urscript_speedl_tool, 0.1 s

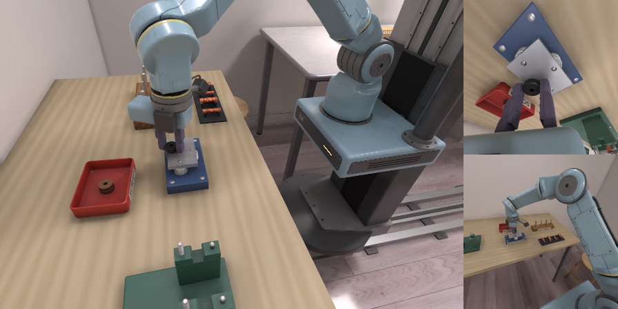R -93 320 402, 0 100 0, 97 0 -23, 25. Base. Camera 384, 2 64 77, 100 -4 0

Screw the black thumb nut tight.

speedl(in_tool([-0.030, 0.003, 0.001, 0.01, 0.00, 2.05]), a=5)
rq_move(199)
set_base([0.000, 0.000, 0.00])
